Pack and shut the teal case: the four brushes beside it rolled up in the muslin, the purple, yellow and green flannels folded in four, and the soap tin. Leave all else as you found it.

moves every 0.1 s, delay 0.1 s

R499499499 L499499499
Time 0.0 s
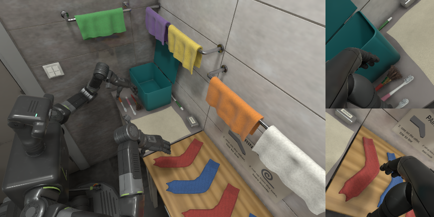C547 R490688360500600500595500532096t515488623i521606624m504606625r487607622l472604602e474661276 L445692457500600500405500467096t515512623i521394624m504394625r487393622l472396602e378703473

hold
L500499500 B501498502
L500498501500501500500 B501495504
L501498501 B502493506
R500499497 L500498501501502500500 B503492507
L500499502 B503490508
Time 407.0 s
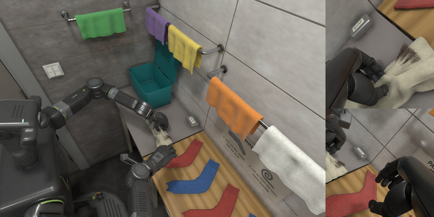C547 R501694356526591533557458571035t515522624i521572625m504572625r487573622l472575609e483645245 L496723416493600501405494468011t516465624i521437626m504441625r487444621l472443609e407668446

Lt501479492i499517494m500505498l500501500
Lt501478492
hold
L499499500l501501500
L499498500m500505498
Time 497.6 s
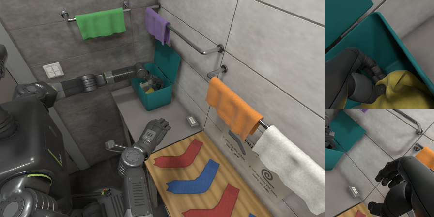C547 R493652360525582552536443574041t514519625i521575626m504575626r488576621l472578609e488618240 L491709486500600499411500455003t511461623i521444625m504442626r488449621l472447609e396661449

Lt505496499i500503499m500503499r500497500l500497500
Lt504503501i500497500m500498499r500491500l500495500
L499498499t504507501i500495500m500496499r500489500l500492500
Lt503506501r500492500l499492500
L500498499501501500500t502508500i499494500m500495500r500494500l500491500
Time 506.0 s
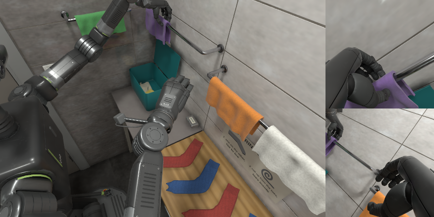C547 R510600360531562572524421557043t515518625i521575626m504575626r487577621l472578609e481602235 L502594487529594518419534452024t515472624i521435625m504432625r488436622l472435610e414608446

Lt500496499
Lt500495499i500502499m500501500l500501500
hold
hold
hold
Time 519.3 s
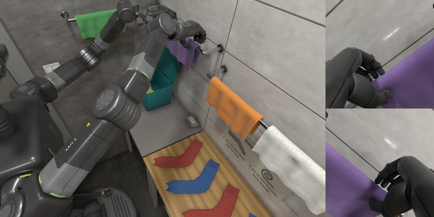C547 R530594431537587532567451556029t515526624i521569625m504570625r488567621l472569609e470588331 L509595472558579521426561473032t515476624i521430625m504429625r488432622l472430609e407626452

Rt500502500i500499500m500499500r500497500l500498500 Lt500497500i500501500m500501500r500503500l500503500
Rt500506499i500497500m500499500l500498500 Lt501494499i500503500m500501500
R499499497t500499500i500500501r500502500l500502500 Lt501492498i500504499m500502499l500503500
Ri500501500 Lt500494499r500502500l500502500
Ri500501500r500503500 Lt500498500i500501500m500501500l500502500
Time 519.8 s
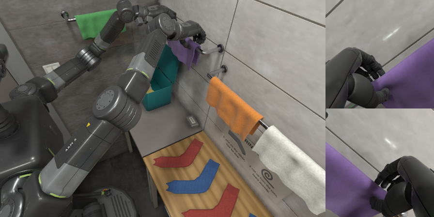C547 R530594431537587532567451556025t515527624i521567626m504568625r488567621l472569609e470588330 L509595472558579521426561473023t516471623i521434625m504432625r488435622l472433609e407626452

Lt500500501
Ri500499500r500499500l500499500 Lr500501500
Rt500501500r500495500l500495500 Lt500495499i500503500m500502500r500502500l500501500
R498500497t500505499i500498499m500499500 Lt500493498i500504499m500503500l500502500
Rt501508498i500496499r500496500 Lt500493498r500502500
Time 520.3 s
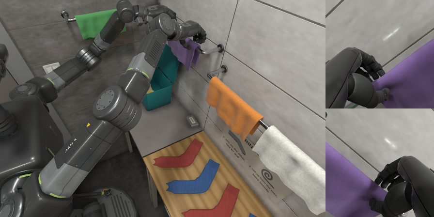C547 R530594431537587532567451556027t515526624i521567625m504568625r488566621l472568609e470588330 L509595472558579522426561473022t515471624i521435625m504433625r488437622l472435609e407626452

R498499496m500498500l500498500 Lt500493498i500504499m500502500
Rt500505499
hold
Rr500499500 Ll500501500
Rt500504499i500496499l500499500
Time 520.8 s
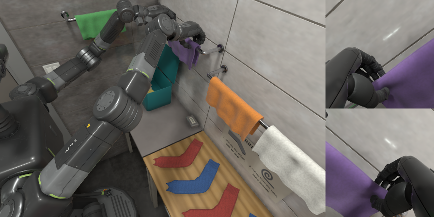C547 R529594431537587532567451556020t516531623i521567625m504566625r488563621l472565609e470587329 L509595472558579522426561473021t515471624i521435625m504435625r488438622l472437609e407626452

Ri500495499m500499499
Rr500499500 Lr500502500
Rm500499500
hold
hold
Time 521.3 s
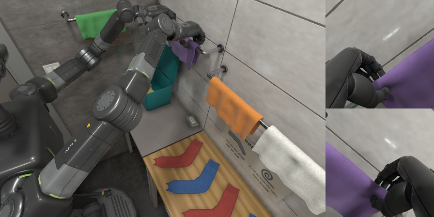C547 R529594431537587532567451556020t516531623i521567625m504566625r488562622l472564609e470587329 L509595472558579522426561473021t515471624i521435625m504435625r488438622l472438609e407626452

Lr500501499
hold
Rt500505499
hold
hold
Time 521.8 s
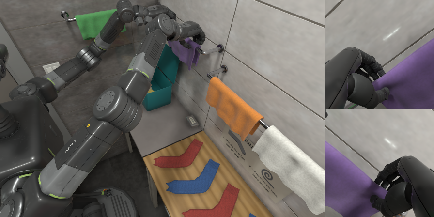C547 R529594431537587532567451556020t516531623i521567625m504565625r488562622l472564609e470587329 L509595472558579522426561473021t515471624i521435625m504435625r488438622l472438609e407626452

Rm500499500r500499500l500499500
hold
hold
hold
Rt500507499i500494499m500498500 L499498498t501491498i499505499m500501499
R498498497t500508498m500498499 L499497498t501490498
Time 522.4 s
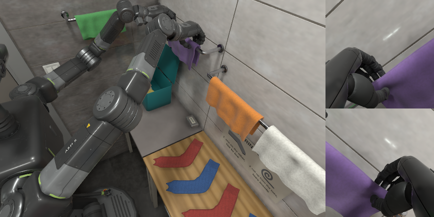C547 R529594431537587532567451556020t516531623i521567625m504565625r488562622l472563609e470587329 L509595472558579522426561473021t515471624i521435625m504435625r488438622l472438609e407626452

R498497497i500493499r500499500 L498496498
R498497497t500508498i500492498m500497499r500498500l500499500 Li500506499m500502500
R498497497 L498496498t500489497r500502500
R498497497t500508498 L498496498l500501500
R498497497 Li500506498r500502500
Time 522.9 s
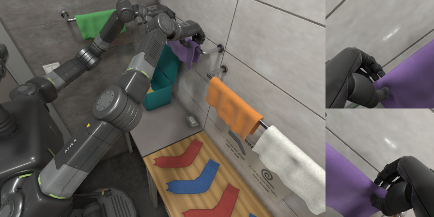C547 R529593431537587532567451556017t516533623i521565625m504565625r487561622l472562609e470587329 L508594472558579521426561473018t516470624i521437625m504436624r488439622l472438609e407625453

Rt500508498 L499497498m500502500l500501500
R499498497 L499497498
R499498497l500499500 L499498498
Ri499495499m500497499r500498500 L500499498r500501500
R500499498 L499498498t500494499l500501500
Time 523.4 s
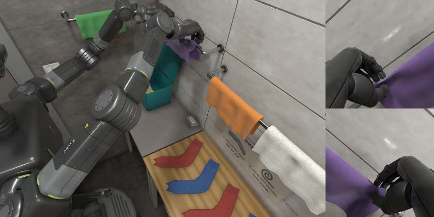C547 R528592430537587532567451556010t516538622i521562624m504563625r488560622l472561609e470586329 L507593472558579522426562473011t516465623i521440624m504438625r488441622l472439609e407625453

R499498497t500503499
Ri500496499l500499500 L499497498i500503500
R499497497t500504499 L499497498t500494498i500504499m500501499r500501500l500501500
R499497497 L498497498t500494498
R498497497m500498500 L498497498t500494498i500504499m500502500r500501500
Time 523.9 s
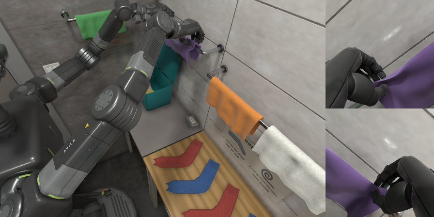C547 R528592430537587532567451556007t517539622i521560624m504562624r487558622l472560609e470586329 L507592471558579521426561473009t516463623i521440624m504439624r488442622l472440609e407625453

R498497497i500496499r500499500 L498496498r500501500
R498497496l501499500 L498496498
R498497496m501497499 L498497498t500495499i500504499r500501500l501501500
R498497497 L498498498
R499497497r500499500 L498497498r500501500
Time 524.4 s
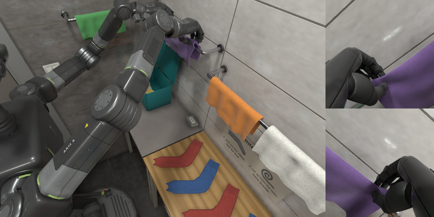C547 R528591429537587532567451556006t517540622i521559624m504562625r487557622l473559609e470585328 L506591471558579521426561473006t516461622i521440625m504440625r488443622l472441609e406624453

R498497497 L498497498t500495499i499505499m500502500r500501500l500501500
R498496497t499504499 L498497498
L498497497r500501500l500501500
R498497497 L498496497t500494498i500506498m500502499r500502500l500502500
R498497496i500496499l500499500
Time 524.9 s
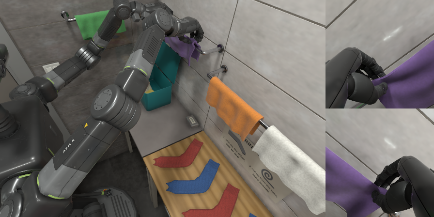C547 R527590429537587532567451556006t517540622i521559624m504562625r488557622l473559609e470585328 L506590471558579521426562473005t516460623i521441625m504441625r488444622l473442609e406624453

L498497498m500502499
R499497496m500497499 L498497498
R499497497 L498497498
R499497497 L498498498
hold
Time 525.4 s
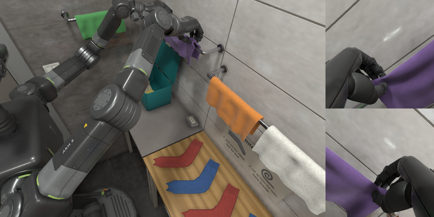C547 R527589429537587532567451556006t517540622i521559624m504561625r488557622l473558609e470584328 L505590471558579521426561473004t516460623i521441625m504441625r488445622l473444609e406623453

Rr500499500
hold
hold
hold
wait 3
R496495496 L497494497
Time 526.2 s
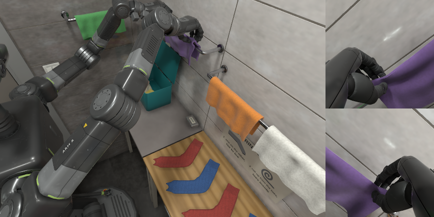C547 R527589429537587532567451556006t517539622i521559624m504561625r488556622l473558609e470584328 L505590471558579521426561473004t516460623i521441625m504441625r488445622l473444609e406623453

R493491494500501500500t500510497i499493498m500496499 L494490495t501489496i499509497m500503499
R488486492t500512495i499492497m500495498 L490485492t501486495i499510497m500504499
R485483491500501500500t500512495 L487482491
R483482490500501500500t500512495i499491497m500495498l500499500 L485480490i499511496m500504498r500501500
R483484489 L485481489t501486494m500504498l500501500
